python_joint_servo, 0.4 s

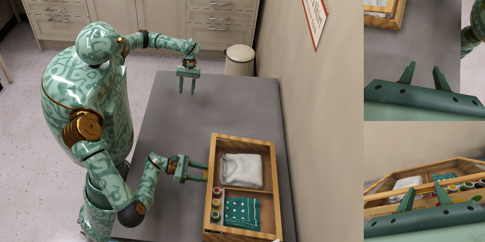R joints 49 40 -96 118 -7 -105 -45, 476 -158 116, 98 -6 -19, -5 -100 1, 50. L joints 28 65 -22 116 131 -104 -29, 377 276 177, -7 -53 -85, -99 13 0, 45. Torso joints 350. Base. Camera 452 -964 1261, -6 69 -72, 100 7 -1
right.servo_j([0.861, 0.702, -1.683, 2.060, -0.119, -1.835, -0.789])
right.gripper.move(0.050)
left.servo_j([0.494, 1.135, -0.393, 2.028, 2.281, -1.818, -0.514])
left.gripper.move(0.045)
torso.move(0.350)
base.move(0.000, 0.000, 0.000)

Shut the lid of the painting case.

right.servo_j([0.859, 0.696, -1.726, 2.021, -0.130, -1.817, -0.751])
right.gripper.move(0.040)
left.servo_j([0.490, 1.135, -0.391, 2.030, 2.279, -1.815, -0.515])
